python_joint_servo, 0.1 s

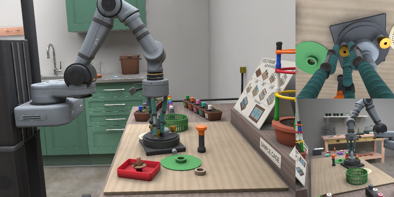R joints 18 -16 21 128 -9 37 -57, 495 -60 102, 0 0 -100, -70 71 0, 24. Torso joints 744. Base. Camera 514 -1223 439, -4 98 -18, 100 4 -4
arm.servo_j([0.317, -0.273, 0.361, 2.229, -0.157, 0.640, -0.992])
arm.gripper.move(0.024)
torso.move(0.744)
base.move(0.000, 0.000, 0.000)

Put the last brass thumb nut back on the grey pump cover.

arm.servo_j([0.317, -0.273, 0.362, 2.232, -0.156, 0.635, -0.990])
arm.gripper.move(0.039)
